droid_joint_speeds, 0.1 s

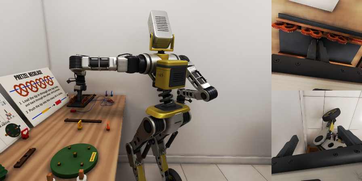R joints -57 0 19 135 15 -80 94, 80 -302 661, 0 -2 -100, -96 30 0, 110. L joints 92 68 -111 89 83 -69 -102, 455 439 810, 7 11 -99, 82 -58 0, 7. Torso joints 363. Base. Camera -709 678 1208, 80 -53 -27, -54 -84 4

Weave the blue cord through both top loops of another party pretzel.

[-0.01, 0.00, 0.00, 0.00, 0.01, 0.01, 0.00, 0.00, -0.01, 0.00, 0.00, 0.03, -0.06, 0.03, 0.06, 0.84, 0.000, 0.000, 0.000, 0.00]
